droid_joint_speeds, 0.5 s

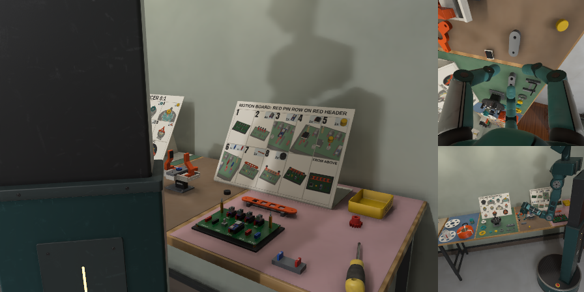R joints -17 3 114 -44 -94 -98, 468 31 108, 34 3 -94, -33 94 -8, 46, tips 0 -31 152, 27 16 152, -27 16 152. Torso joints 737. Base. Camera -640 -135 414, 96 -13 -24, -14 -99 -2

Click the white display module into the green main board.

[0.19, 0.18, -0.43, 0.01, 0.33, 0.04, 0.59, 0.000, -0.013, 0.000, 0.012, 0.008, 0.000, -0.012, 0.005, 0.000, 0.000, 0.000, 0.000, 0.000]
